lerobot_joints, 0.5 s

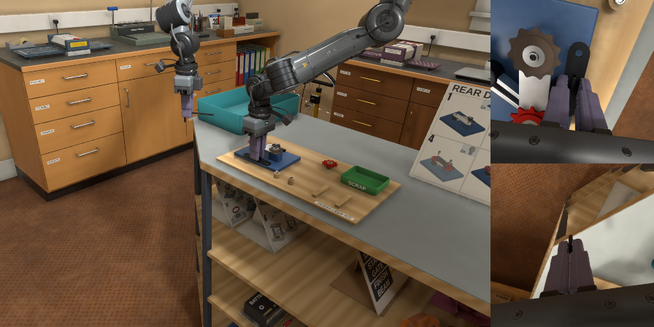R joints 51 31 -77 67 -67 -26 -4, 490 -225 992, 0 0 -100, -85 -52 0, 4. L joints 28 0 -53 49 -46 -58 1, 420 2 903, 0 0 -100, 100 -1 0, 14. Torso joints 727. Base. Camera 1254 641 1409, -69 -56 -46, -65 76 4
{"right_j1.pos": 50.9, "right_j2.pos": 30.8, "right_j3.pos": -77.4, "right_j4.pos": 67.1, "right_j5.pos": -67.2, "right_j6.pos": -26.0, "right_j7.pos": -4.4, "right_grip.pos": 5, "left_j1.pos": 28.4, "left_j2.pos": 0.3, "left_j3.pos": -52.8, "left_j4.pos": 49.3, "left_j5.pos": -46.5, "left_j6.pos": -58.2, "left_j7.pos": 0.8, "left_grip.pos": 15, "t1.pos": 727.3, "forward.pos": 0.0, "left.pos": 0.0, "turn_left.pos": 0.0}

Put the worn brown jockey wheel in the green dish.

{"right_j1.pos": 50.9, "right_j2.pos": 30.9, "right_j3.pos": -77.4, "right_j4.pos": 67.2, "right_j5.pos": -67.2, "right_j6.pos": -26.0, "right_j7.pos": -4.3, "right_grip.pos": 0, "left_j1.pos": 25.1, "left_j2.pos": 2.5, "left_j3.pos": -45.6, "left_j4.pos": 61.0, "left_j5.pos": -58.5, "left_j6.pos": -67.2, "left_j7.pos": 8.2, "left_grip.pos": 57, "t1.pos": 727.2, "forward.pos": 0.0, "left.pos": 0.0, "turn_left.pos": 0.0}
